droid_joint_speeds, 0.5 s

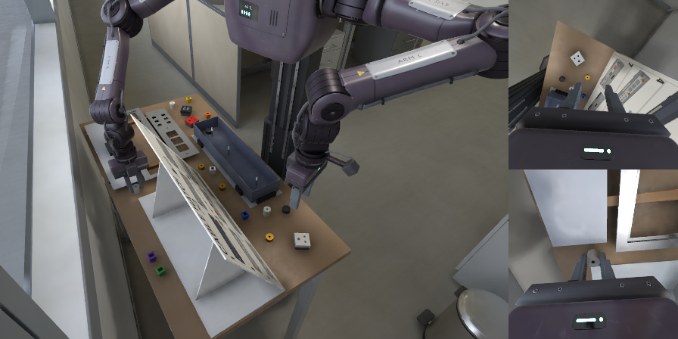R joints 52 40 -97 68 -45 -10 43, 451 -243 26, 3 11 -99, -94 33 0, 23. L joints 103 73 -125 126 -69 -10 50, 341 297 269, 0 0 -100, 100 0 0, 44. Torso joints 943. Base. Camera 832 485 830, -61 -40 -69, -60 80 6

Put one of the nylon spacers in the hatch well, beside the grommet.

[0.19, 0.57, 0.04, 0.72, -0.21, -0.08, 0.12, 1.00, 0.00, 0.00, 0.00, 0.00, 0.00, 0.00, 0.00, 0.60, -0.001, 0.000, 0.000, 0.000]
